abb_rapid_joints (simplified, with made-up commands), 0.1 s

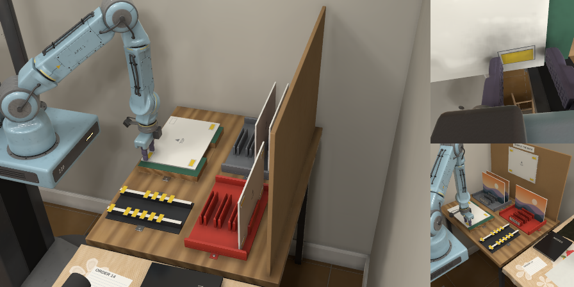R joints -35 51 0 129 49 0 -14, 368 218 51, 0 0 -100, 1 -100 0, 44. Torso joints 580. Base. Camera 1089 -1114 1181, -27 75 -60, 95 31 -4
MoveAbsJ [-34.9,51.0,0.4,129.1,48.6,-0.3,-13.6], v10, fine, tool0;
g_MoveTo 44.2;
Set_torso [580.1];
Set_base [0.0,0.0,0.0];

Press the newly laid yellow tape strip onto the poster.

MoveAbsJ [-30.8,50.7,2.4,130.9,47.6,-2.8,-14.1], v200, fine, tool0;
